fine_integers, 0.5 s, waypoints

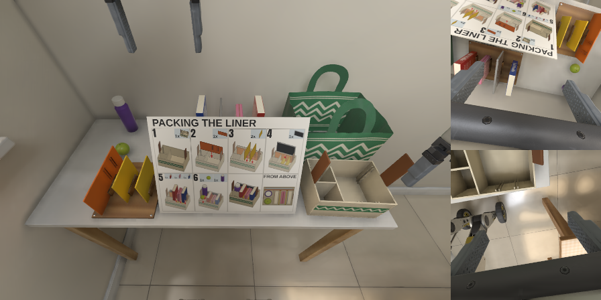R 313 -424 260, -5 -5 -100, 6 -100 5, 110. L 478 109 443, 0 0 -100, 0 100 0, 110. Base. Head 0 50. Camera 117 0 577, 64 0 -77, 0 -100 0
31340,-42423,26048,30866,908,-860,11000,47813,10929,44337,-11,31411,-14,11000,0,0,0,-3,8720

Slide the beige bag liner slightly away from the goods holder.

31660,-40454,21783,29371,-8232,-654,11000,47817,10941,44328,-11,31413,-10,11000,-8,0,0,-9,8714
